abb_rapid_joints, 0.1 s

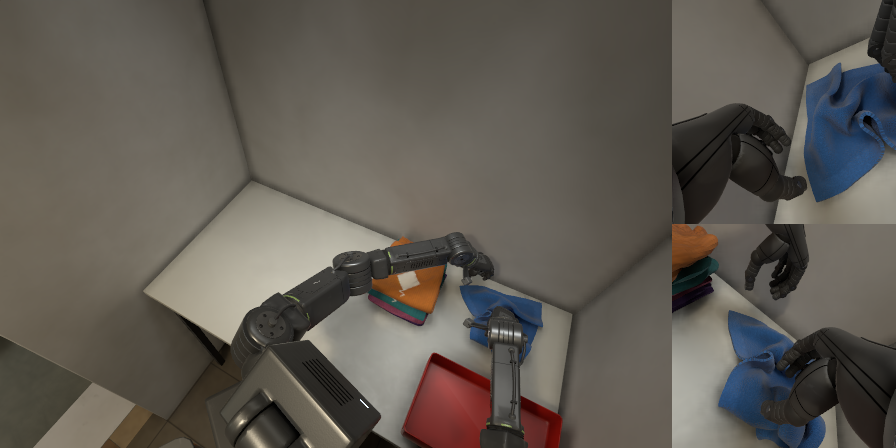R joints 62 -2 -63 53 36 -55 23, 650 91 105, 5 3 -100, 88 48 5, 37, tips 13 15 104, 18 64 106, 3 64 105, -10 64 102, -23 66 92. L joints 60 26 -51 51 55 -51 -1, 717 228 106, 5 -1 -100, -96 28 -5, 37, tips 13 -15 104, 18 -64 105, 3 -64 105, -10 -64 102, -23 -66 92. Torso joints 758. Base. Camera 92 -73 1069, 27 56 -78, 89 -45 -1
T_ROB_R: MoveAbsJ [61.8,-2.4,-63.4,52.7,36.4,-54.7,23.3], vmax, fine, tool0;
T_ROB_R: g_MoveTo 36.8;
T_ROB_R: Set_thumb [12.9,14.5,104.2];
T_ROB_R: Set_index [17.7,63.9,105.6];
T_ROB_R: Set_middle [3.4,63.9,105.2];
T_ROB_R: Set_ring [-10.4,64.2,102.4];
T_ROB_R: Set_little [-23.3,66.2,91.9];
T_ROB_L: MoveAbsJ [60.4,25.8,-50.8,50.9,54.6,-50.8,-1.0], vmax, fine, tool0;
T_ROB_L: g_MoveTo 36.7;
T_ROB_L: Set_thumb [12.5,-14.9,104.4];
T_ROB_L: Set_index [17.7,-64.2,105.1];
T_ROB_L: Set_middle [3.5,-64.2,105.4];
T_ROB_L: Set_ring [-10.4,-64.4,102.2];
T_ROB_L: Set_little [-23.1,-66.5,92.2];
Set_torso [757.6];
Set_base [0.0,0.0,0.0];

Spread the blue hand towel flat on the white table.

T_ROB_R: MoveAbsJ [61.6,-2.5,-63.5,52.3,36.3,-54.2,23.2], vmax, fine, tool0;
T_ROB_R: g_MoveTo 36.9;
T_ROB_R: Set_thumb [13.0,14.4,104.2];
T_ROB_R: Set_index [17.7,63.3,105.6];
T_ROB_R: Set_middle [3.3,64.4,105.2];
T_ROB_R: Set_ring [-10.4,63.9,102.4];
T_ROB_R: Set_little [-23.3,66.7,92.0];
T_ROB_L: MoveAbsJ [60.2,25.5,-50.7,50.2,54.6,-50.2,-1.4], vmax, fine, tool0;
T_ROB_L: g_MoveTo 36.3;
T_ROB_L: Set_thumb [12.5,-15.2,104.4];
T_ROB_L: Set_index [17.7,-64.3,105.4];
T_ROB_L: Set_middle [3.4,-64.1,105.5];
T_ROB_L: Set_ring [-10.4,-64.2,102.2];
T_ROB_L: Set_little [-23.1,-65.9,92.2];
Set_torso [732.9];
